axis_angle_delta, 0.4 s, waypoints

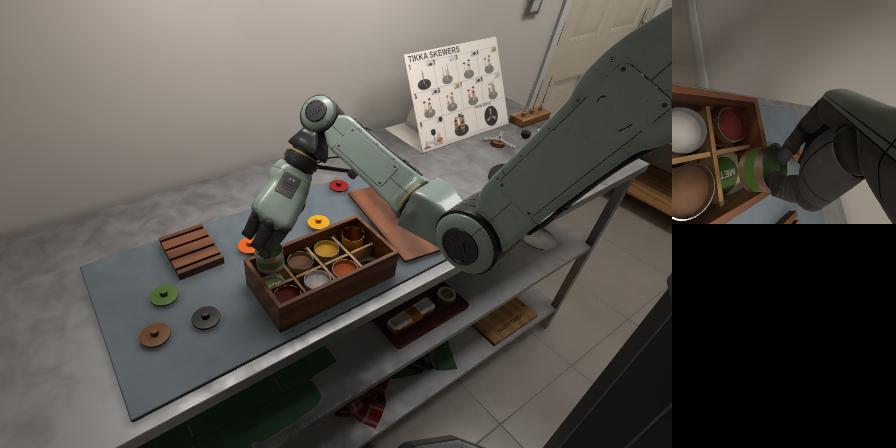R 569 -76 129, 37 8 -93, -10 99 4, 2, tips 21 41 146, 22 72 147, 8 52 89, -13 48 80. Base. Camera 255 468 704, 24 -73 -64, -93 -35 5

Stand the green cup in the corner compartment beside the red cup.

position: 0.0 0.0 -4.4; rotation: -0.58 -0.72 -0.38 0.1; gripper: 7.7; thumb: -0.3 -5.1 0.0; index: -0.7 4.9 0.0; middle: 0.0 0.0 0.0; ring: 0.0 0.0 0.0
base: 0.0 0.0 0.0
